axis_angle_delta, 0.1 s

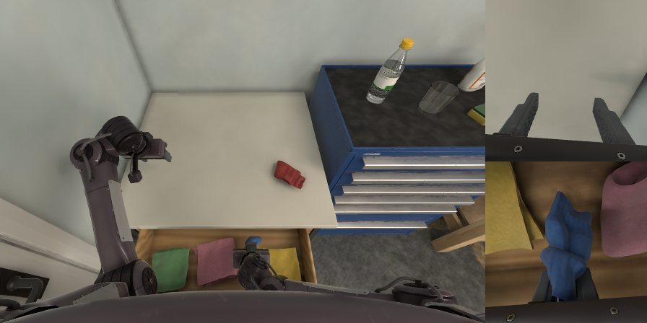R 336 -26 691, 49 0 -87, 1 100 0, 17. L 551 272 941, 37 0 -93, 0 100 0, 66. Base. Head 0 54. Camera 127 1 1519, 58 0 -81, 0 -100 0

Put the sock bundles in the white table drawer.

right position: 0.4 -0.1 -0.9; rotation: 0.08 -0.99 -0.09 0.5; gripper: 1.4
left position: 0.0 0.0 0.0
base: 0.0 0.0 0.0
